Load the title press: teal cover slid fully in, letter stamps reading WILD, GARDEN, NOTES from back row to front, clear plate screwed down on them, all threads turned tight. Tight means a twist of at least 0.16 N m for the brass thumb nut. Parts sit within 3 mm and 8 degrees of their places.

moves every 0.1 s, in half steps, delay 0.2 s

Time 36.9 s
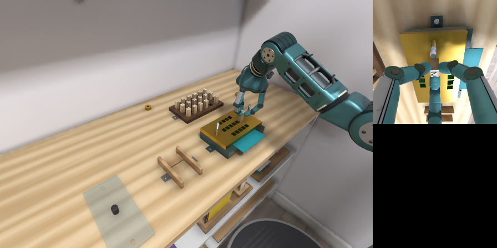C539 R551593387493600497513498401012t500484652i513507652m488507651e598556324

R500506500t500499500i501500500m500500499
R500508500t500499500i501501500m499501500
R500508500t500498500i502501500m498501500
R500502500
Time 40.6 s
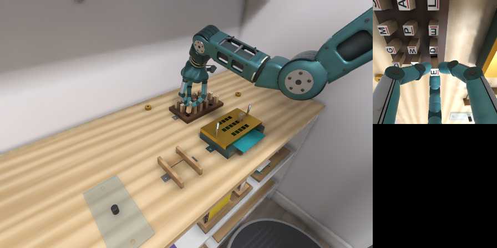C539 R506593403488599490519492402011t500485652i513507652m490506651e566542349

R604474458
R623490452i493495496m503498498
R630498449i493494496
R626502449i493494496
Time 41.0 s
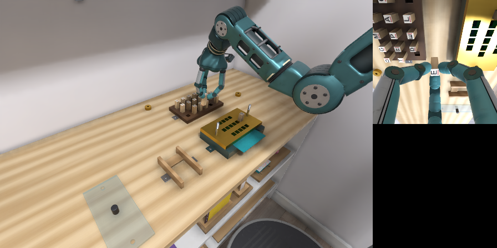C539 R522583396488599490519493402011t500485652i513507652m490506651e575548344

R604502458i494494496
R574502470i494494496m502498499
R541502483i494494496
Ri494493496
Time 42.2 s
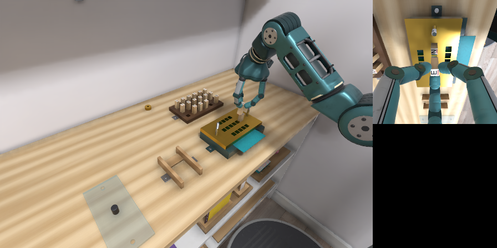C539 R548583385494600494518495402011t500485652i513507652m490506651e594555327

R502542500i494492496
R502528500i494492496
R500514500i494492496m501499500
Ri494492496m501499500
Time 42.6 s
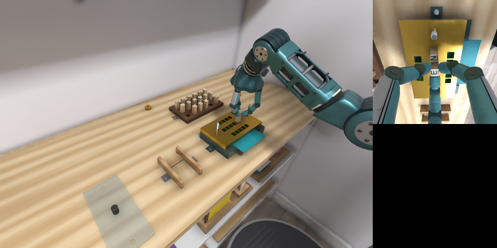C539 R548591384499600497518497402012t500485652i513507652m489506651e596555325

R500500500t501506497i494492496m501499500
Rt501506497i494492496
R500502500t500503499i497496498m500499500
R500504500t500500501i499500500
R500508500t500499500i501500500m499501500
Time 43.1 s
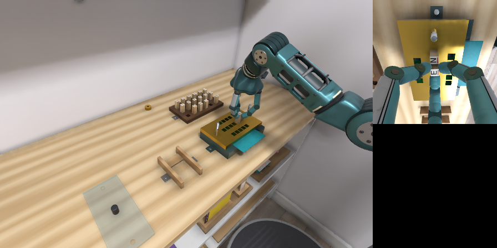C539 R548593384499600497518497402012t500485652i513507652m489506652e596556324

R500508500t500499500i501501500m498501500
R500506500t500498499i502501500m497502500
R500500500m498501500
R500488500
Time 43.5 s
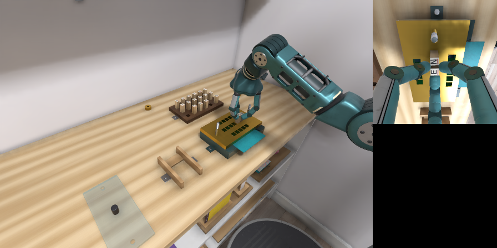C539 R548595384499600497518497402015t500483652i514508652m488507652e597556324

R500470500m498501500
R495464505i501501500m497502500
R482472512500500502500t500499501m497502501
R461490527499500504500
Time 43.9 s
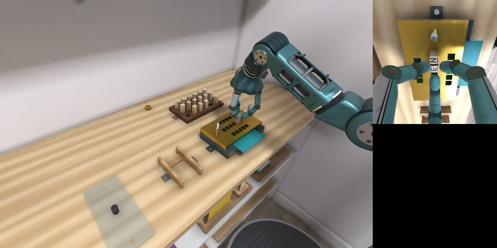C539 R548592384499600497518497402018t500481652i515509652m486508652e596556325

R433506542495500505500
R414516557493500507500
R401520565494500509500
R399520566496500509500
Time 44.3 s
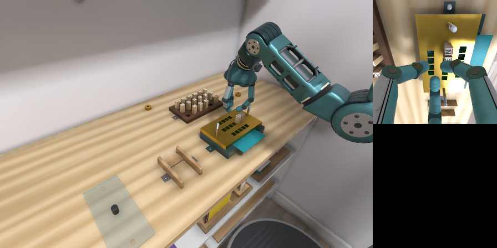C539 R542589388497600497518497402022t500480653i516509652m484510652e589554331

R403518563496498509500
R419516552496500509500
R442514536497500507500
R468518521
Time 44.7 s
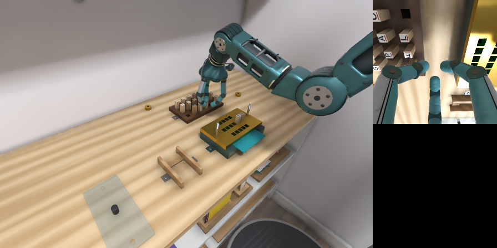C539 R520594402491599491519493402022t500480653i517510652m483510653e575547345

R486526509
R496530503
R500526500
R502518500
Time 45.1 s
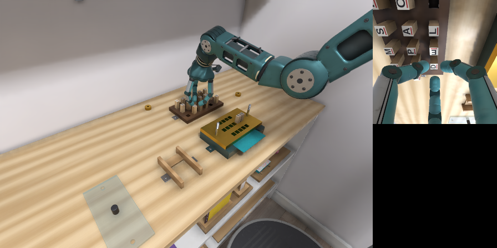C539 R511598408489599489519492402022t500480653i516510652m483510653e569543351

hold
R500502500
hold
hold
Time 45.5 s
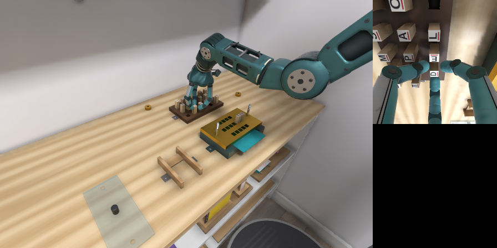C539 R511602408489599490519492402022t500480653i516510652m483510653e569543351

hold
Rt500503500i498499500m503498500
Rt500506500i496498500m505497500
hold
Rt500506500i496498500m505497500
Rt500502499i498499499m503498499
Rt500505497i494496496m507496496
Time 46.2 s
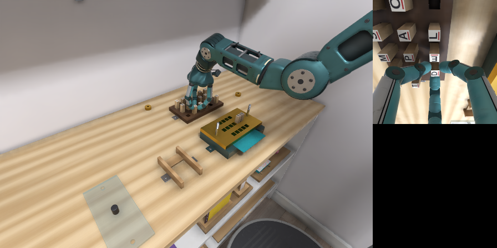C539 R511602408488599490519492402016t500484653i515508652m486508653e569543351

R500498500t500507496i491495495m509495494
R500482500
R502458500t500506497m507496496
R507430494m505498497
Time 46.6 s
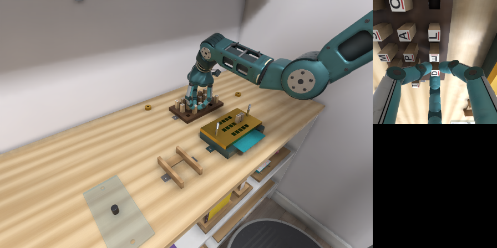C539 R511601408488599490519492402013t500486652i514508652m488507652e569543351

R516414489m501500500
R541428469m500501501
R568456451
R590482432
